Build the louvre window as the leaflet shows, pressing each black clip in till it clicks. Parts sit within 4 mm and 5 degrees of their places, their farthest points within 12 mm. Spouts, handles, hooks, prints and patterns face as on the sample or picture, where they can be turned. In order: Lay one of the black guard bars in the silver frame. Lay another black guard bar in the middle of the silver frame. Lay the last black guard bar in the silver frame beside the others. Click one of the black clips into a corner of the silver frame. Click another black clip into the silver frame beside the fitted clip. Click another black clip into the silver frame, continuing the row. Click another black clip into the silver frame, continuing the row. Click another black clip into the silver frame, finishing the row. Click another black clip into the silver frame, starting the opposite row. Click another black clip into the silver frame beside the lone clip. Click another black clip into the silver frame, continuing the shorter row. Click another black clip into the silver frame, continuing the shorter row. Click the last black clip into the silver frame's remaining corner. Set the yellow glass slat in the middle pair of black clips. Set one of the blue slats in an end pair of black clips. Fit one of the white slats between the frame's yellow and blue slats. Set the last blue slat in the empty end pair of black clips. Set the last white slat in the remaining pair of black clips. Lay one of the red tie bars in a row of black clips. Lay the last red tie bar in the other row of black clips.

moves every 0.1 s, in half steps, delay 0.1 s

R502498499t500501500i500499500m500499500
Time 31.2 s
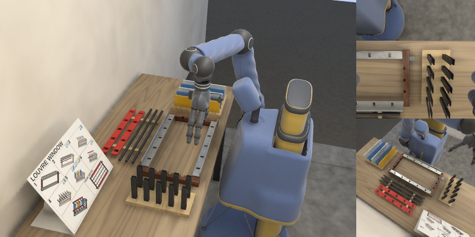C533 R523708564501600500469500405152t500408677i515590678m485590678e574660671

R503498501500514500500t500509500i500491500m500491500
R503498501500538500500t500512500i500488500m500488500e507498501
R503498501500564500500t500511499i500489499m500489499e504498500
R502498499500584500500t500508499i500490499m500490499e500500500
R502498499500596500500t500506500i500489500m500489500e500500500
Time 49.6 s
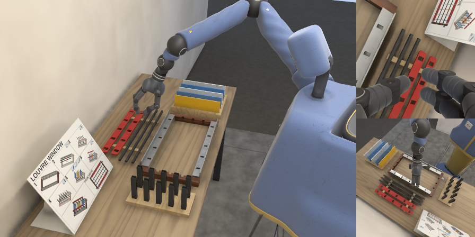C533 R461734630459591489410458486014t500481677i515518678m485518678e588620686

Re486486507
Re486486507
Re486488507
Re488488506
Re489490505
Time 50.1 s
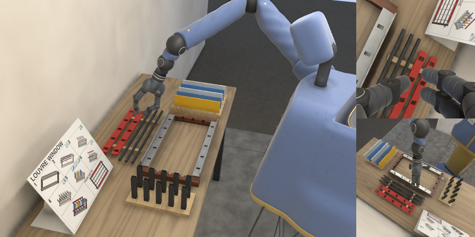C533 R461734630459591489410458486014t500481677i515518678m485518678e585615687

Re489492505
R501496497e491494505
Re493496504
hold
hold
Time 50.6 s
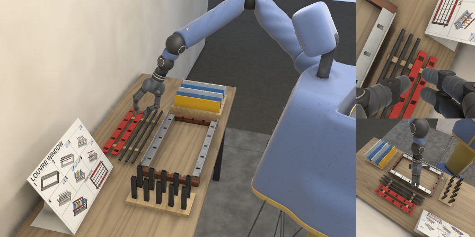C533 R461734630459591489410458486014t500481677i515518678m485518678e583612688

hold
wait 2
R499496498
R496494509501502497500
R489492523504508494500
R481506541504516487500
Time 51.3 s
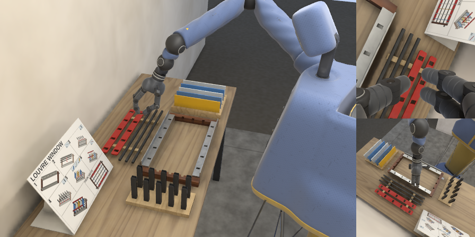C533 R460734631460591489410458486014t500481677i515518678m485518678e583611688

R474524556504522478500
R469538567504526473500e435514461
R467542573504528473500e429520457
R466542575504528473500e426530455
R469544576503526474500e423542454
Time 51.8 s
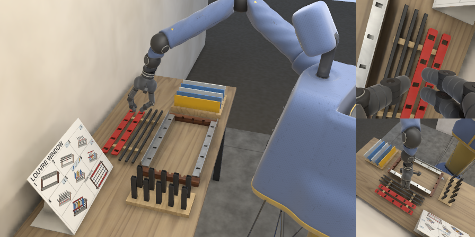C533 R454741647476597498403476503014t500481677i515518678m485518678e571613680

R470554574503526474500e418554449
R471560566501526475500e417566448
R479572547500520482500e432580463
R488578529502510490500e454592485
R497584515503504496500
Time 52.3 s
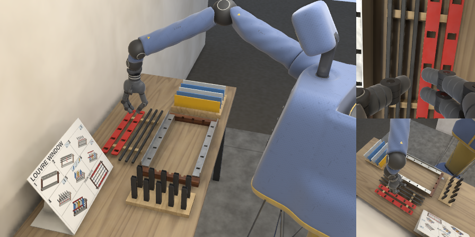C533 R447757665498600500403498524014t500481677i515518678m485518678e552627670

R499580507
R498568501
R499550498
R501526497
hold
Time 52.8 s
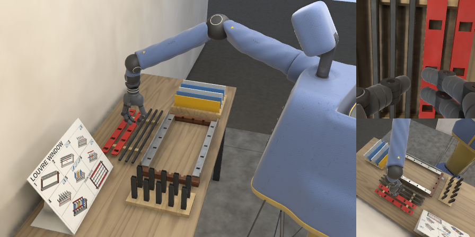C533 R446775668500600500403500526014t500481677i515518678m485518678e548643670

hold
hold
hold
R510522493
R521546489497500499500e502530508
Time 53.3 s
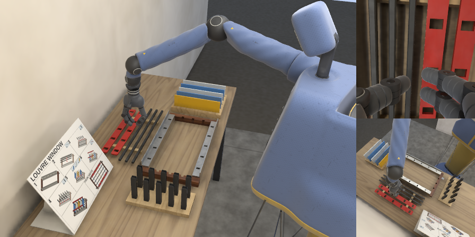C533 R447777668500600501403500526014t500481677i515518678m485518678e548644670

R519554493
R508542498
R500532496
R500520496
R501510497
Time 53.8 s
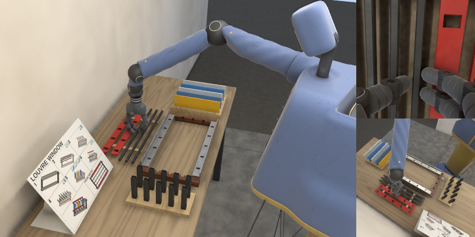C533 R450789667500600499403501526013t500482676i515518678m485518678e548651671

R503508496
R501508497
Rt500498501i500502501m500502501
Ri500503501m500503501
Ri500504502m500504502
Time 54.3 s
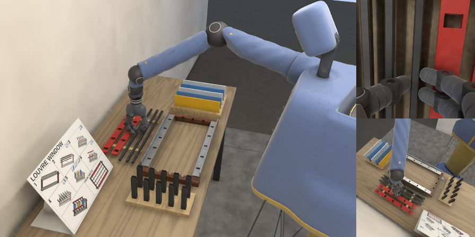C533 R449790667500600499403500526011t500482676i515515677m485515677e548652672

Rt500499500i500505502m500505502
Rt500505500i500500502m500500502
Rt500506499i500498501m500498501
Rt500501500i500497501m500497501
Rt500504498i500499499m500499499
Rt500510496i500496498m500496498
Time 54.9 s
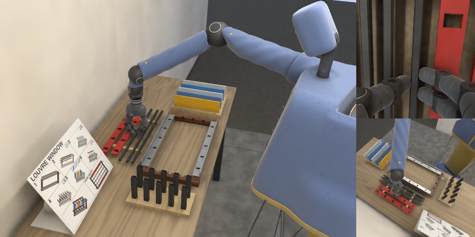C533 R449790667499600499403500526008t500482677i515513678m485513678e548652672

Rt500516493i500493496m500493496
R503498496i500492497m500492497
R504480496t500515494m500491497
R510458493i500491497
R530436485i500490496m500490496e525452519
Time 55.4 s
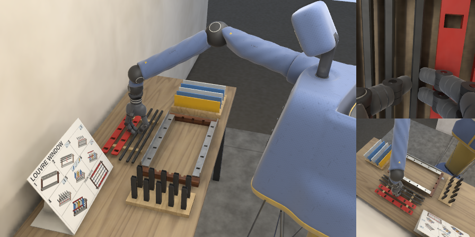C533 R450789667500600499403500526007t500484676i515513677m485514678e548652672

R557428476501500502500
R581440466502500504500
R592456460501500506500e572464558
R595470458501500506500e572468553
R595478457501500506500e566476547
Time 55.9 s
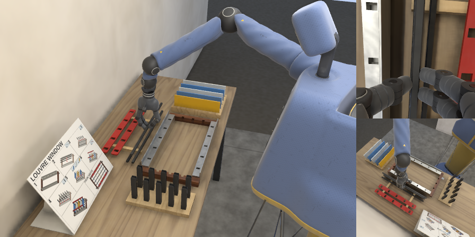C533 R467775659496600501404496526007t500484676i515513677m485514678e562638683

R596486456501500506500e566486545
R595496457501500506500e562496543
R582506463500500504500e548504534
R566516471e532514524
R549532477500500500500e520536521
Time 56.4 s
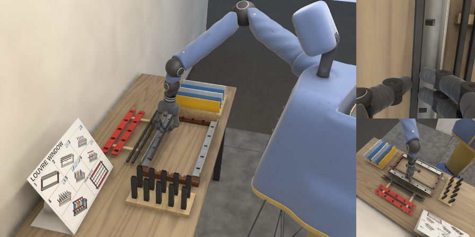C533 R488774650490599503404489526007t500484676i515513677m485514678e579633694

R534546483e517564525
R520546490e506566517
R509538495499500498500
R503520496
hold
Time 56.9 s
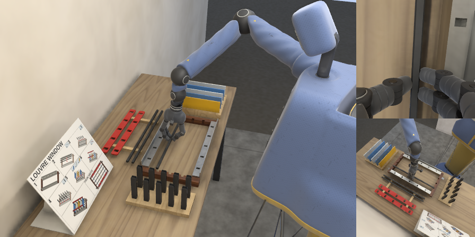C533 R496785646490599502404490526007t500484676i515513677m485514678e582645698

hold
hold
R501498497501500502500
R501502497
R501508497501500502500
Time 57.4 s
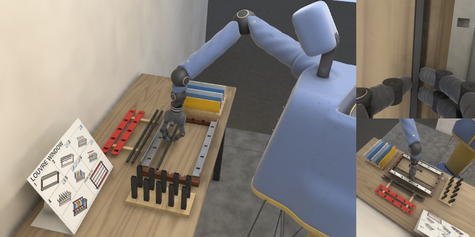C533 R497786646490599502404489526007t500484676i515513677m485514678e582646698

R499512498
R501514497
R501514497
R501512497
R501508497
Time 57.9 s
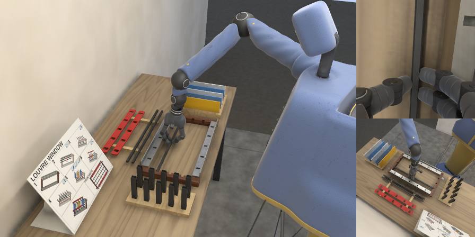C533 R497790646489599503404489526007t500484676i515513677m485514678e582649699

R501502497
hold
Rt500513495i500489495m500489495
hold
R501498497t500510496i500492497m500492497
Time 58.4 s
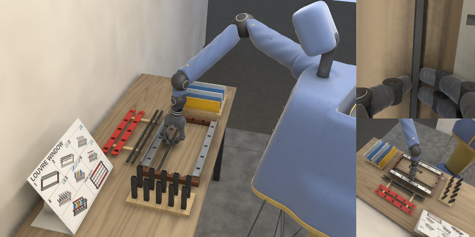C533 R497791646489599503404489526007t500484676i515513677m485513677e582650699

Rt500504498i500498499m500497499
R501496497t500499500i500501500m500501500
Rt500498500i500502500m500502500
R499490498t500497500i500503500m500503500
R499470498t500497500i500504500m500504500e504480500
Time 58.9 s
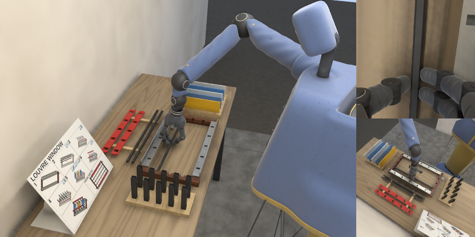C533 R497791646489599503404489526010t500482677i515515678m485515678e582650699

R495446498e510466502
R473428509t500498500i500503500m500503500e502460495
R446422523e488460486
R418440533499500494500e463470472
R401464539496502488500e439492459
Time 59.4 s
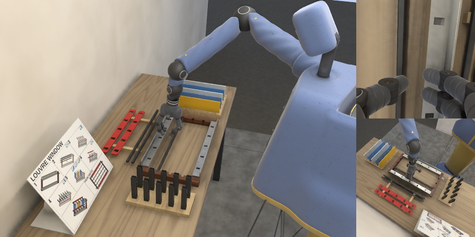C533 R489776650489599502404489526019t500478677i515520678m485520678e582641697

R395488544498502487500e423510449
R395496544499500489500e417514441
R403504543500500491500e417520439
R412508538499500494500e422526439
R438520527501500497500
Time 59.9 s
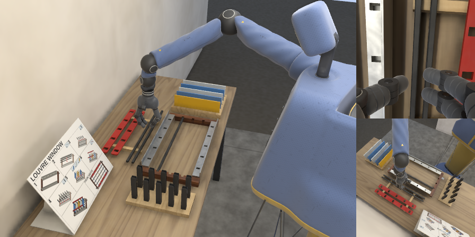C533 R465775661499600499404499527019t500478677i515520678m485520678e563641684

R466530513
R490522503
R500506500
hold
hold
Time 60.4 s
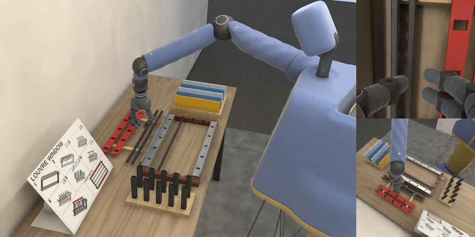C533 R456780665501600499404501527019t500478677i515520678m485520678e555646678

R503514496
R503530496
R503540496
R501538497
R499530498
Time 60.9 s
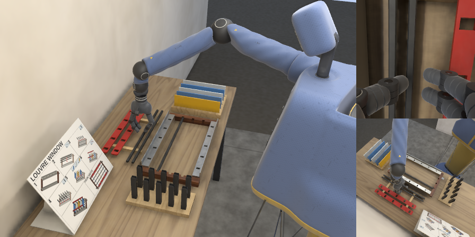C533 R457786665501600500404501527019t500478677i515520678m485520678e554650678

R497520499
R496512497
R496516497
hold
hold
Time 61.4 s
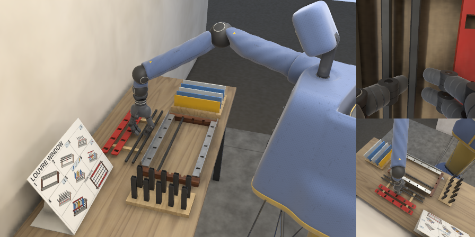C533 R456791665501600499404501527019t500478676i515520678m485520678e553655677

R504496498
hold
hold
hold
Rt500505500i500496500m500496500
hold
